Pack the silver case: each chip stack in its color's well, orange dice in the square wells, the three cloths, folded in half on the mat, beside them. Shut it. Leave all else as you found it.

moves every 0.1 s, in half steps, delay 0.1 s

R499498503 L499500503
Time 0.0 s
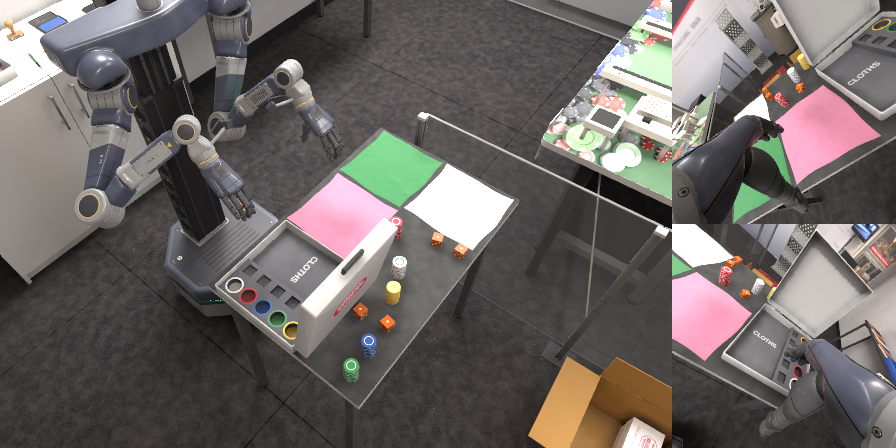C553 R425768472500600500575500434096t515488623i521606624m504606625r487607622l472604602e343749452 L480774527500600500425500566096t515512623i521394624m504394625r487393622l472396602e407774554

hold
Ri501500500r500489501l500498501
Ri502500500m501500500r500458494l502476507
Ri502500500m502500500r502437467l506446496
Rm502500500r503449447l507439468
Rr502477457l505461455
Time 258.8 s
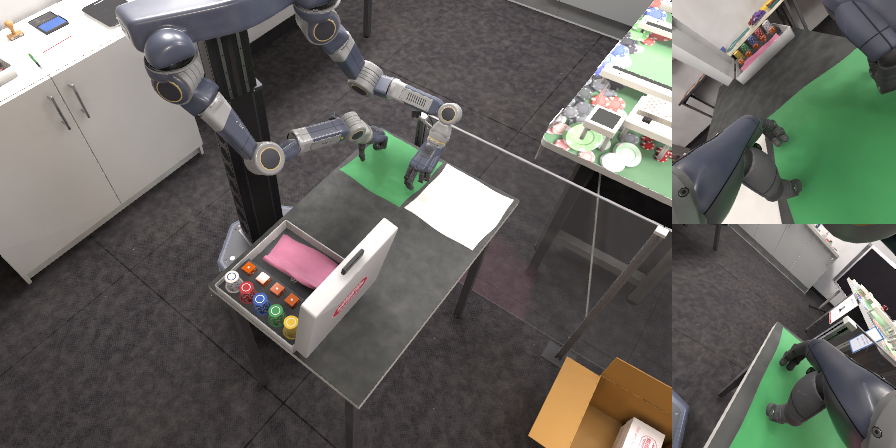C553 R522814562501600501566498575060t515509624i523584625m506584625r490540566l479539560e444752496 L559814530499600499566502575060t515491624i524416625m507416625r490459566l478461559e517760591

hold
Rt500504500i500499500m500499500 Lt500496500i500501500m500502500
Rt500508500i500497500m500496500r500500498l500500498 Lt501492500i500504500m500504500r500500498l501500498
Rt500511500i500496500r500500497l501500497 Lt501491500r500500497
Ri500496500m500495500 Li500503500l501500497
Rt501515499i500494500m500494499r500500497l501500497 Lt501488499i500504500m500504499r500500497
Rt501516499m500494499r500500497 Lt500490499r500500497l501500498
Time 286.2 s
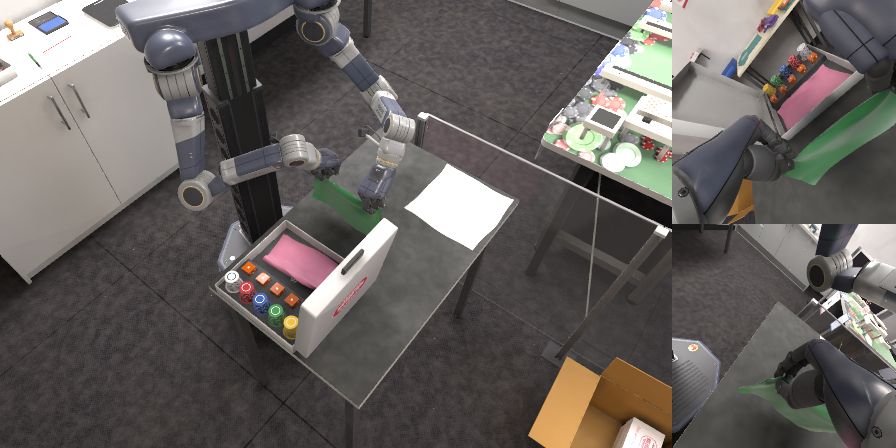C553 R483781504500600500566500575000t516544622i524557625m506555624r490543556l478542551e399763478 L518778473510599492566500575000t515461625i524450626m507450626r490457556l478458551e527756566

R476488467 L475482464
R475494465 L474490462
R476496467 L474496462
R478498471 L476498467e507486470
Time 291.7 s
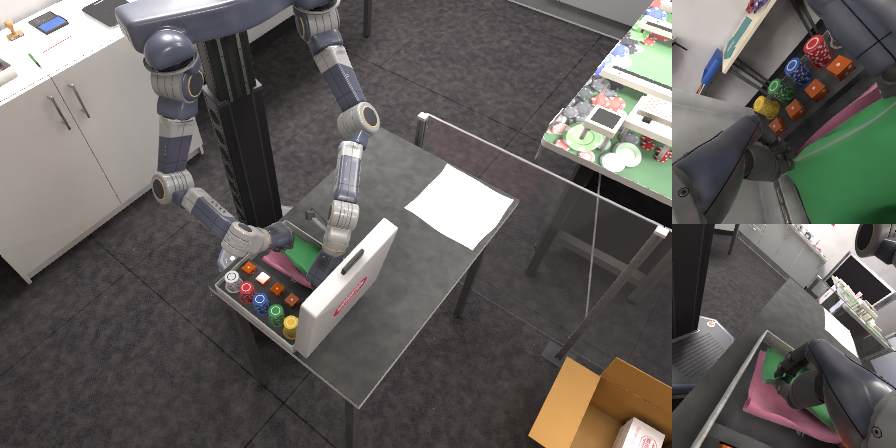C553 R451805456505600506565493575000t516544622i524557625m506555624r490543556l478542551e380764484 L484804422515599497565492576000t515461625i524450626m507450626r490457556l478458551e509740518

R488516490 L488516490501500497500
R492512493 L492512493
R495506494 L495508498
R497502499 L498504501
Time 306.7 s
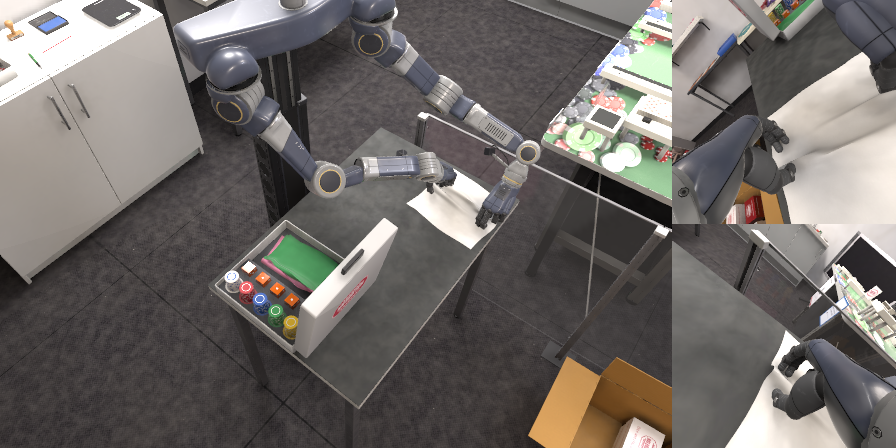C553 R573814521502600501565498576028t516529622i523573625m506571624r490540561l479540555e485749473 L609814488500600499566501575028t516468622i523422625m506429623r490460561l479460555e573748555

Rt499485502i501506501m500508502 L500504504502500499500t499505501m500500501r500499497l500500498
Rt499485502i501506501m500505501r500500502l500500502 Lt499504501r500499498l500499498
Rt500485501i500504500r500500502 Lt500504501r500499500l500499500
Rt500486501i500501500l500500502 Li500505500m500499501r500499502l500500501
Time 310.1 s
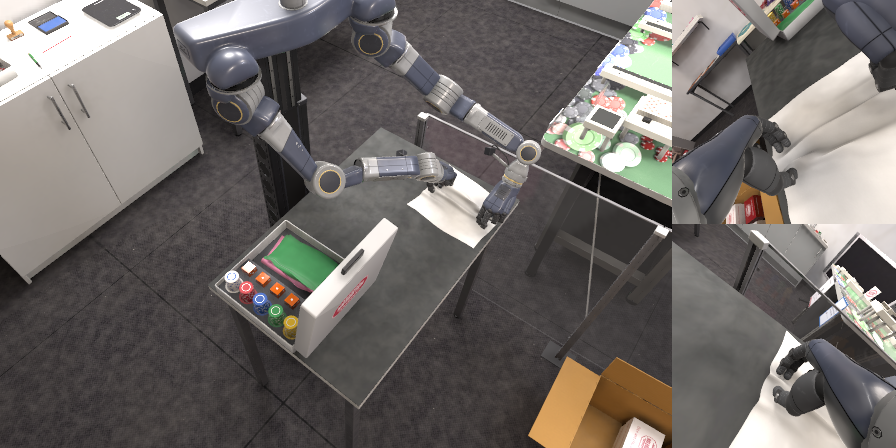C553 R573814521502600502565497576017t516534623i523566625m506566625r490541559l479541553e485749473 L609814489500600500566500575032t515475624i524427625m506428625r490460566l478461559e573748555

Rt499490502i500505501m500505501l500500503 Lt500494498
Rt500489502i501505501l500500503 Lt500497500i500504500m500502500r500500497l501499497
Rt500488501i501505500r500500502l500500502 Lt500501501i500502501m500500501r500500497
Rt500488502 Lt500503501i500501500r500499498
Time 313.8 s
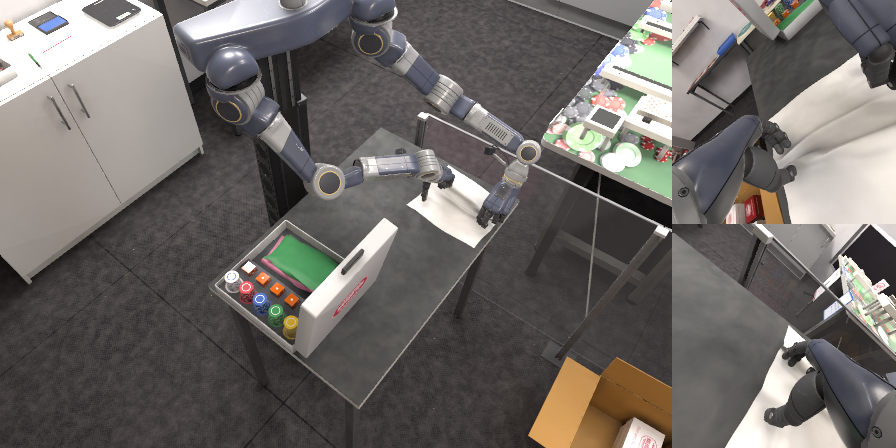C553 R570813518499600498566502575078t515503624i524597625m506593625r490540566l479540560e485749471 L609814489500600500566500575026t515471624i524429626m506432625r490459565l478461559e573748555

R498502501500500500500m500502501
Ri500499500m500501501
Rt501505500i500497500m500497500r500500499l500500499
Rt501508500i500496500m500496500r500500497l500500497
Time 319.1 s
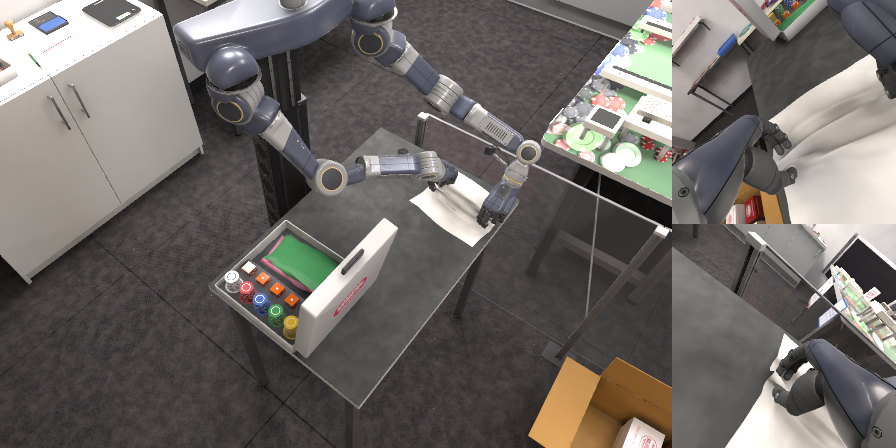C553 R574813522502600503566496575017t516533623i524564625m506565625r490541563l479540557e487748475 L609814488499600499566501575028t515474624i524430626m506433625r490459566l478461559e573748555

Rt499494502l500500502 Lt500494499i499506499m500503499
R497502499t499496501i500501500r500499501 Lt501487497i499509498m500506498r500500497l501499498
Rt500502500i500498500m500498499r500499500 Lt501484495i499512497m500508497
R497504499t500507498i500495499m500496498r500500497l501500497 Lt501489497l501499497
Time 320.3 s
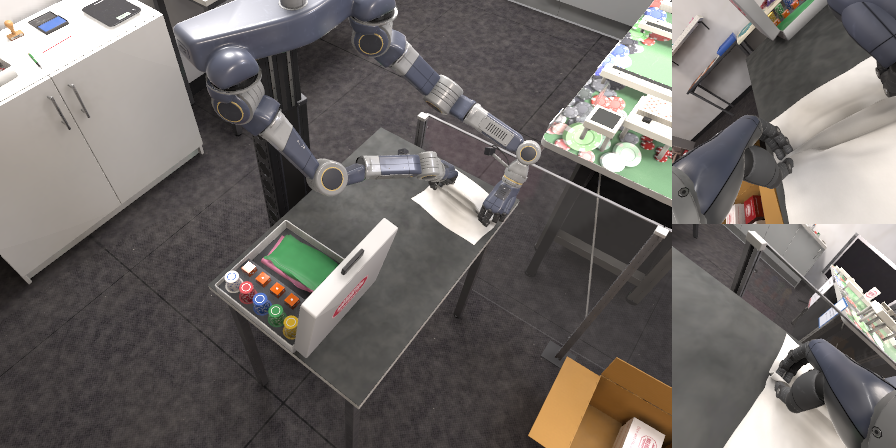C553 R574814522502600503566496575004t516540622i523560624m506559624r490540559l479540554e487748475 L609814489500600500566501575004t516461622i523440624m506442624r490459558l478459553e573748555

R498500501t500505498m500497499r500501498 Lr500499501l500500501
Rt501506498l500501499 Lt500498500i500503500m500501500r500500502l500501502
Rt502511496i499493498m500495498r500501499 Lt501491497i499506498m500505498
Rt502512495l500501499 Lt502484494i499510497m500508497r499500500l501500500
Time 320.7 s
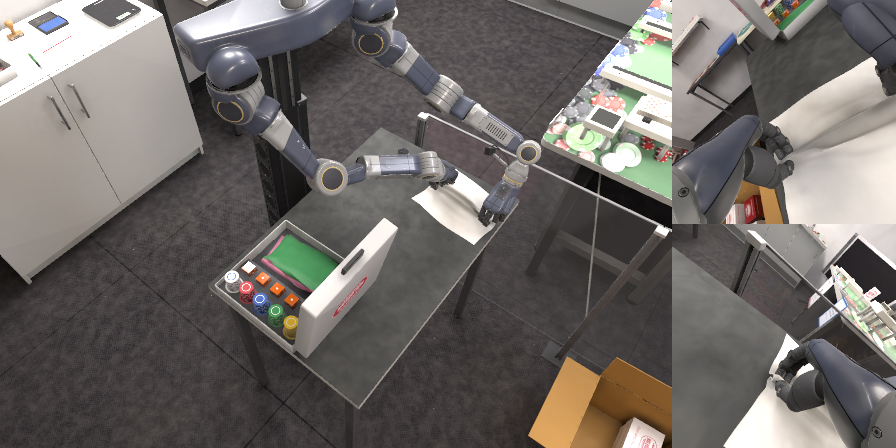C553 R574814522502600503566496575001t515542622i524559624m506556623r490541557l478541552e487748475 L609814489500600500566501575006t515462623i524440625m506442624r490458559l478460554e573748555

Rt502512495r500502499 Lt502485494i498510497m500508497r499499498l500499498
Ri499494498m499495498
Ri499495499 Lr500499498l500499498
Rt501512496 Lt501486494i499509497m499508496r500499498
Ri499494498m500495498
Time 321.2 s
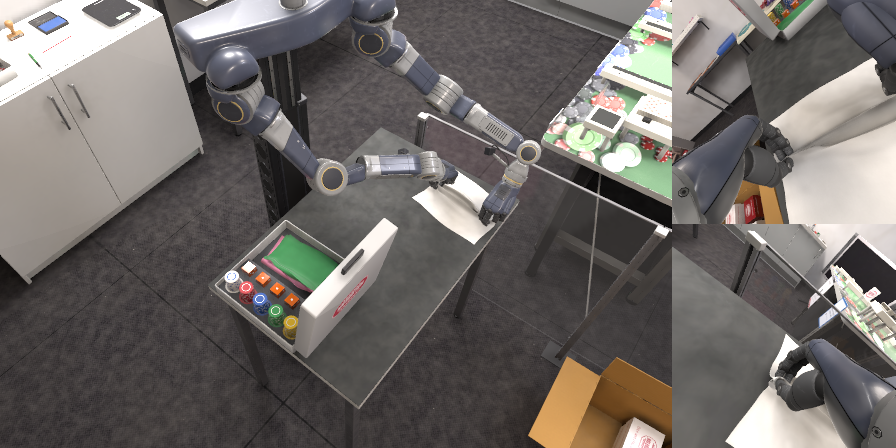C553 R574814523502600503566496575000t516543621i523557623m506555623r490543556l478542551e487748475 L609814489500600500566500575000t516459622i523443624m506444624r490458557l478458552e573748555

Rt501513495i499494498 Lt501485494l500500499
Ri499493498m500494498
hold
Rm500493497
Rt501514494 Lm500509496
R496498500 L497500504
R496490500498500501500m499493497 L497492504
R494480501i499493498 L496480502i498509497
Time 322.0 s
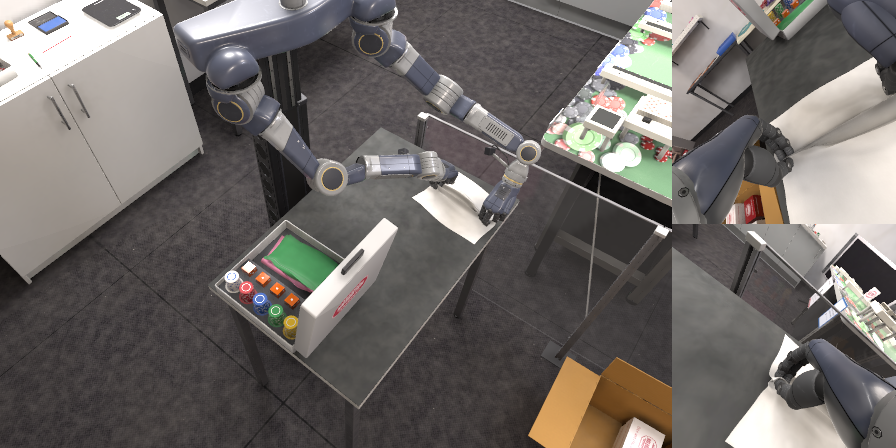C553 R574814522502600503566496575000t516543622i523556624m507555624r490543556l478542551e487748475 L609814489500600500566500575000t516459622i524444625m507444624r490457556l478458551e573748555

R492466502498500501500 L494466501
R489458501496500502500 L492458502
R486454498i498493498 L489456501t501484494
R481456498499500503500 L487456500
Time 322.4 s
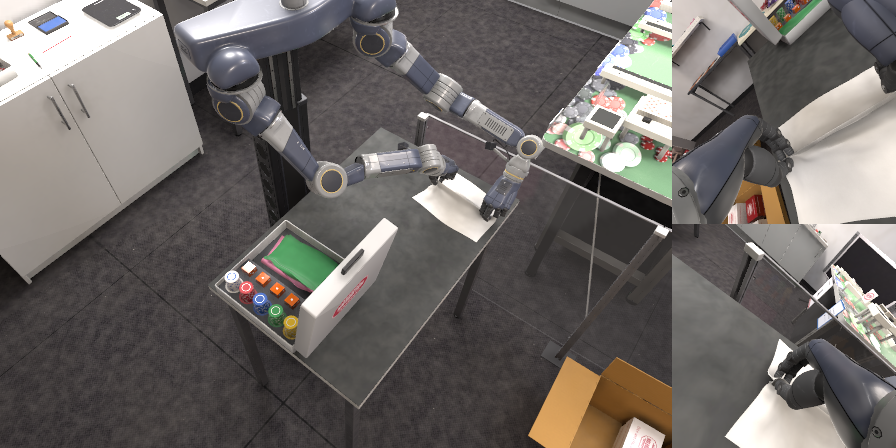C553 R573807522501600501566499575000t516543622i524556624m506555624r490543556l478542551e486748472 L608808489500600500566500575000t516459622i523445625m507445624r490457556l478458551e573748557

R479460499t501515494e496494479 L484458499e504496516
R479460499i499493497m500493497 L482458500i498509496m499509496
R477460498 L480458501
R473460500i499492497 L476460501
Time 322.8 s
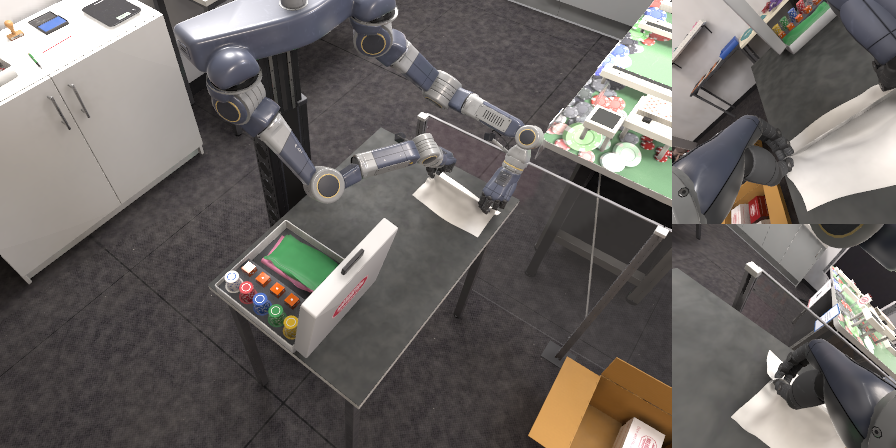C553 R570798522500600500566500575000t516543622i523556624m506555624r490543556l478542551e484747467 L606798489500600500566500575000t516459623i523444625m507445624r490457556l478458551e573748561

R470464499t502516493m499492496 L473462500
R467466497 L470466499
R464470496 L468470499i499509497
R461474498 L462472497
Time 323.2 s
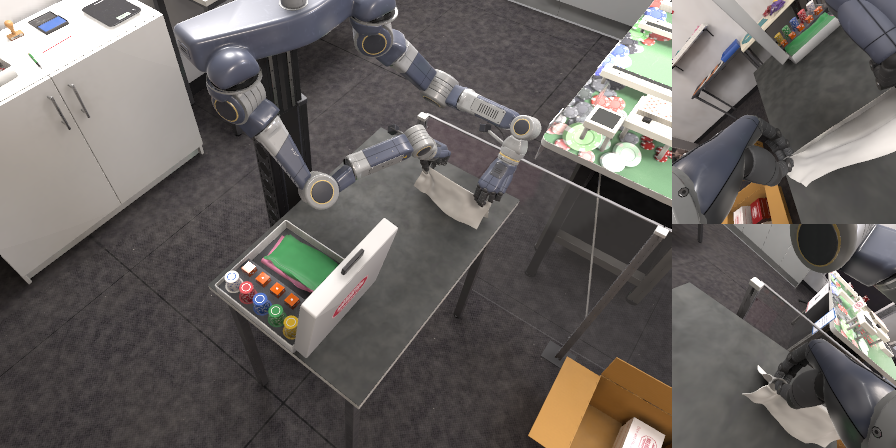C553 R564790521500600500566499575000t516543623i523556624m506555624r490543556l478542551e481749463 L600790489500600500566500575000t516459623i523445625m507445625r490457556l478458551e571749564

R459478499 L460476496
R458480497 L461480498t501483493
R462482497 L463484499
R468486499 L469486496
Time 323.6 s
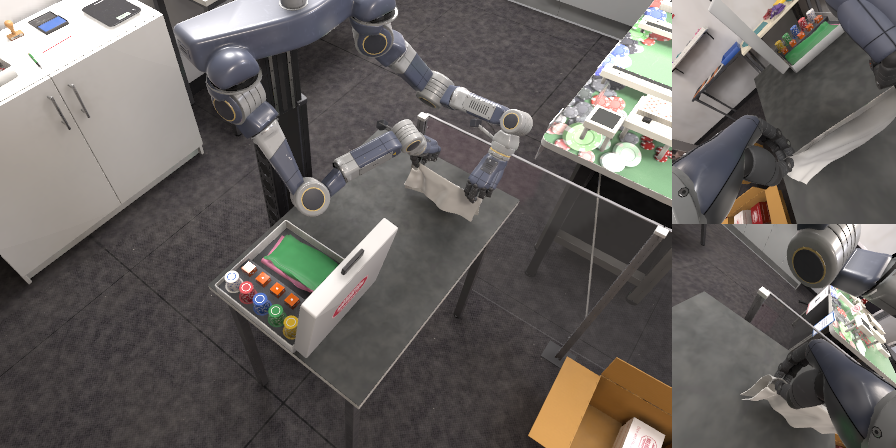C553 R555785520500600500566499575000t516543623i523556624m506555624r490543556l478542551e475751461 L592785488500600500566500575000t516459623i524445625m507445625r490457556l478458551e568752565

R475490499 L476488497
R481492498 L484492499
L491496500
hold
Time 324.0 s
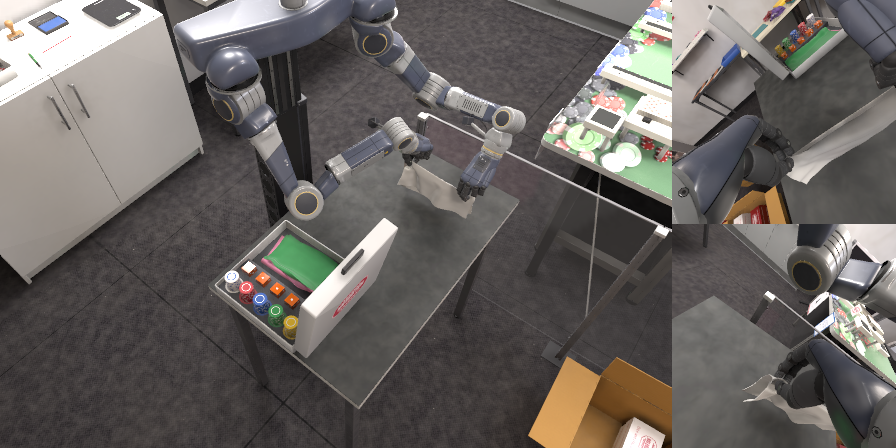C553 R550783520500600500566500575000t516543623i523556624m506555624r490543556l478542551e471753460 L587783488500600500566500575000t516459623i524445625m507445625r490457556l478458551e567753566

hold
L498498501
hold
hold
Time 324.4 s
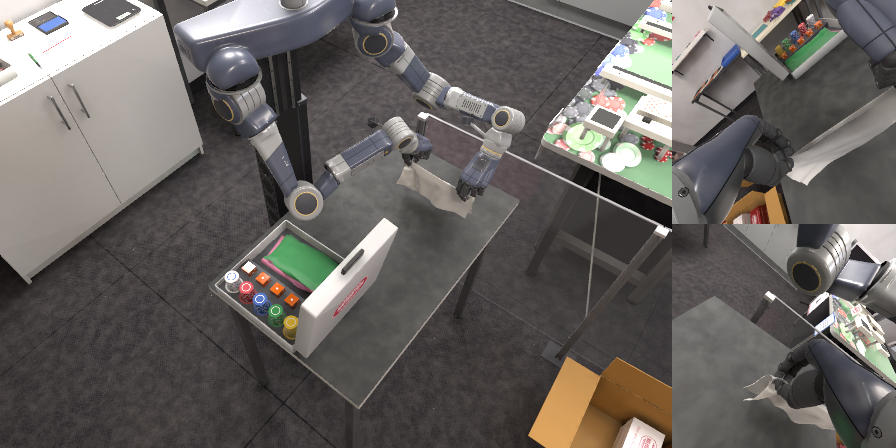C553 R550782520500600500566500575000t516543623i523556624m506555624r490543556l478542551e471753460 L587783488500600500566500575000t516459623i524445625m507445625r490457556l478458551e566753566

hold
hold
hold
hold
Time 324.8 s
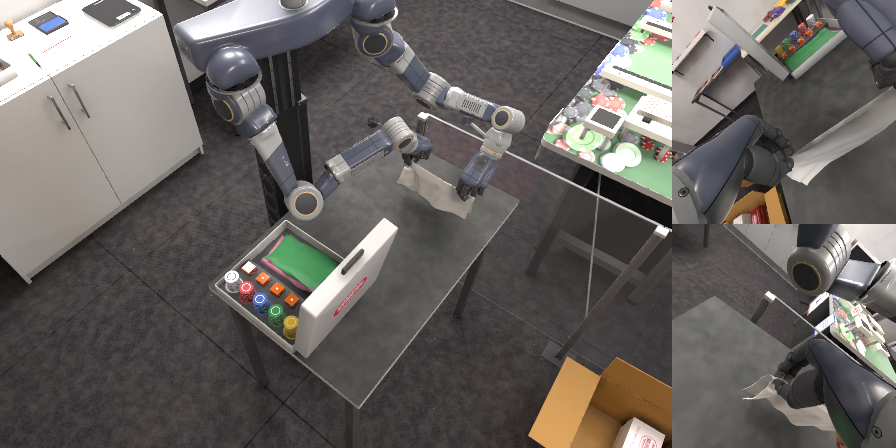C553 R550782520500600500566500575000t516543623i523556624m506555624r490543556l478542551e471753460 L587783488500600500566500575000t516459623i524445625m507445625r490457556l478458551e566753566

hold
hold
hold
hold
R489502497e495500494 L491502496
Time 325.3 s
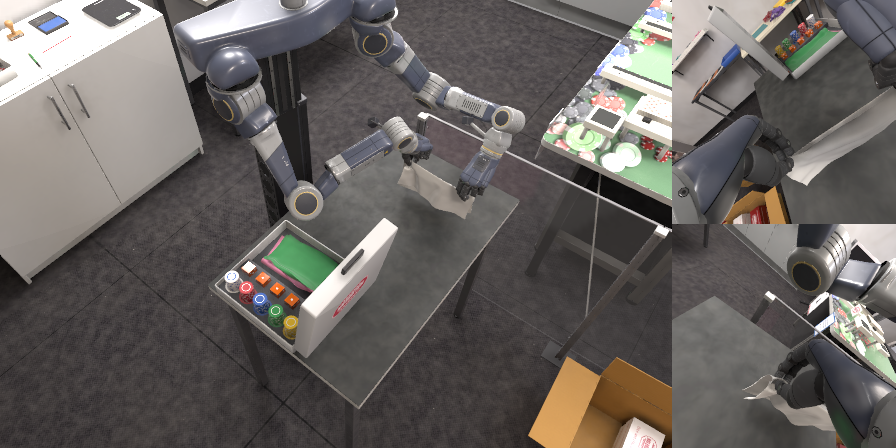C553 R550782520500600500566500575000t516543623i523556624m506555624r490543556l478542551e471753460 L587783488500600500566500575000t516459623i524445625m507445625r490457556l478458551e566753566

R483508493e485504492 L484506490
R476512488 L475512486
R468516482 L470516482e494506496
R468518481 L467516479
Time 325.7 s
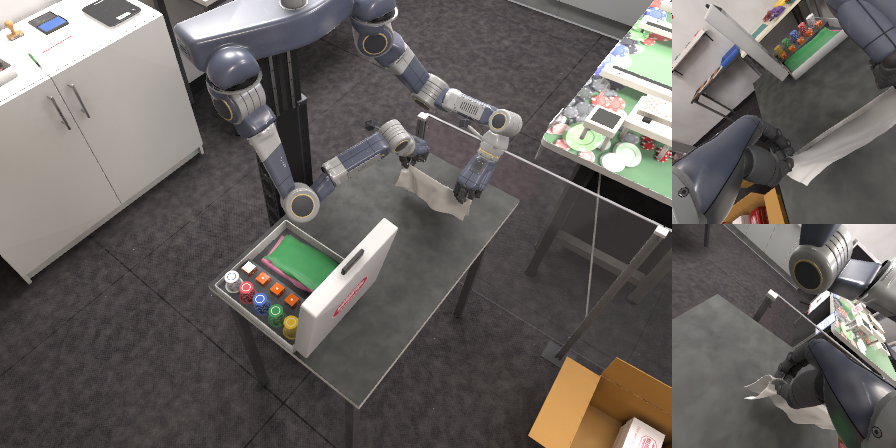C553 R547784518500600500566500575000t516543623i523556624m506555624r490543556l478542551e468754458 L584784486500600500566500575000t516459623i524445625m507445625r490457556l478458551e565754565

R468518481 L468516478
R469516480 L471516479
R469516480 L471518479
R471520479 L471518479
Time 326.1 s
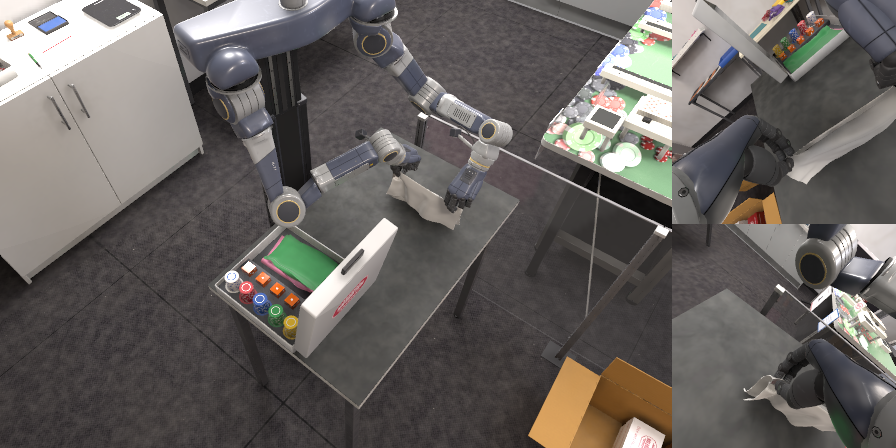C553 R541788513500600500566500575000t516543623i523556624m506555624r490543556l478542551e459759459 L578788481500600500566500575000t516459623i524445625m507445625r490457556l478458551e563756563

R471522479 L471520479501500497500
R471522479502500499500 L473522478
R474524480503500496500 L476524479501500497500
R475526482 L477526481504500498500
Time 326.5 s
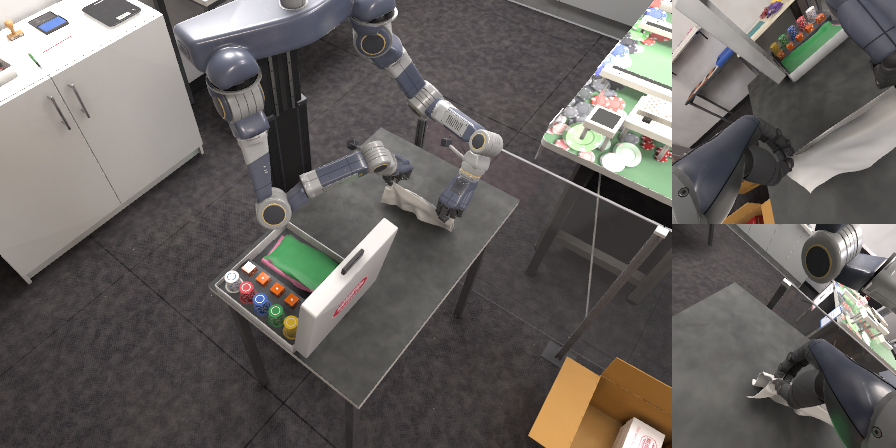C553 R535793508501600501566499575000t516543623i523556624m506555624r490543556l478542551e450763461 L572793476501600501566499575000t516459623i524445625m507445625r490457556l478458551e561758561

R477526481502500499500 L477524481503500496500
R477526481504500498500 L477524481503500496500
R477526481503500496500 L476526479503500496500
R474526480503498496500e465510527 L476526479503500496500
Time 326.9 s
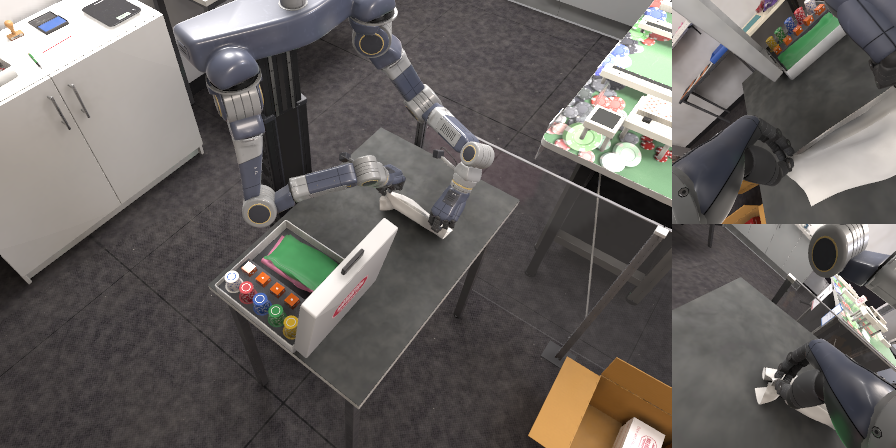C553 R530799503503600503566496575000t516543623i523556624m506555624r490543556l478542551e440766467 L567799472503600503566496575000t516459623i524445625m507445625r490457556l478458551e560759558

R474524480504500498500 L477524481503500496500
R476524479504500498500 L476524479503500496500
R476526479503500496500 L476524479503500496500
R476524479 L477524478
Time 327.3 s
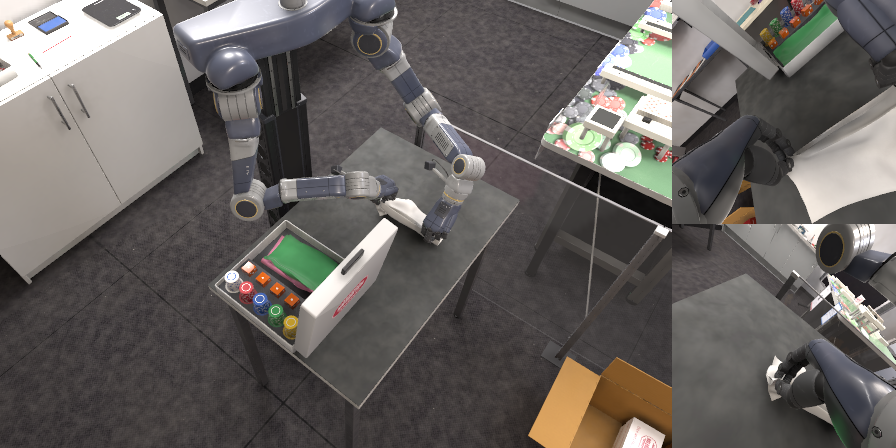C553 R525805499505600506565492575000t516543622i523556624m506555624r490543556l478542551e432769475 L562805467505600506566492575000t516459623i524445625m507445625r490457556l478458551e559759554

R476522479502500499500 L477522478501498497500e506494481
R478520480 L478518480e506494481
R482514482502500499500e493502517 L482514482502500499500
R485510488e488500495 L486508487
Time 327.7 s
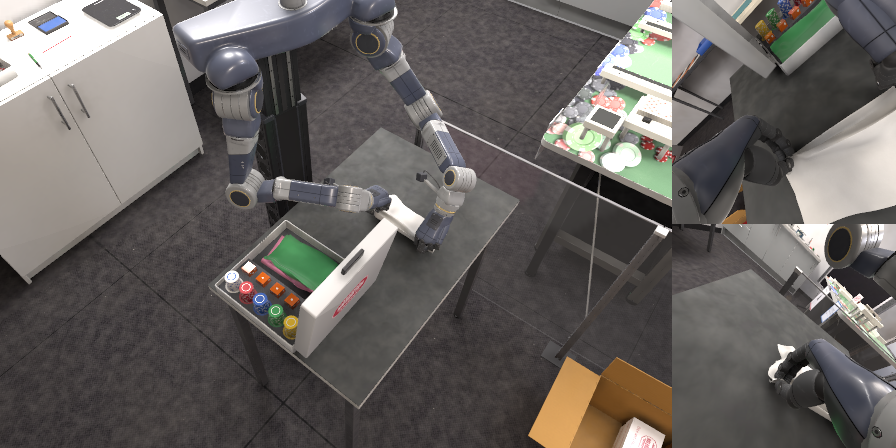C553 R521810494507599508566490575000t516543622i523556624m506555624r490543556l478542551e429771486 L557810462507599508565490575000t516459623i524445625m507445625r490457556l478458551e559759550

R488508490e488498486 L491504491
R491504496498500501500 L494502496
hold
hold
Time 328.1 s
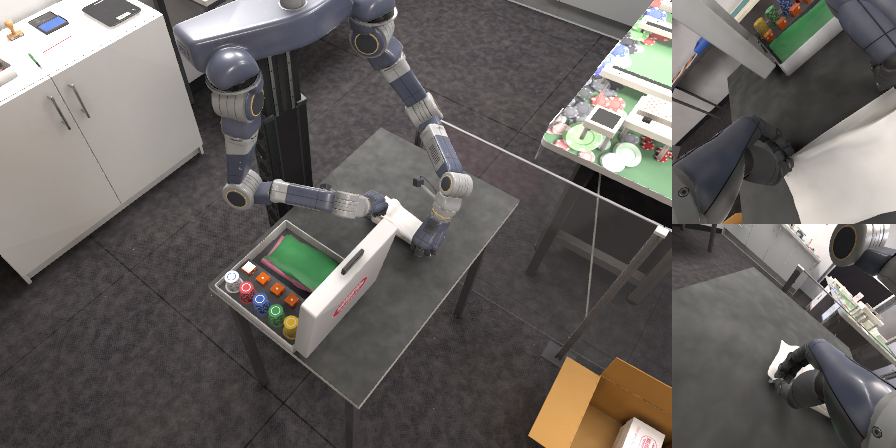C553 R519812491507599508565489575000t516543622i523556624m506555624r490543556l478542551e427770485 L555812459507599509565489575000t516459623i524445625m507445625r490457556l478458551e560758548

hold
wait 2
L500498500
hold
hold
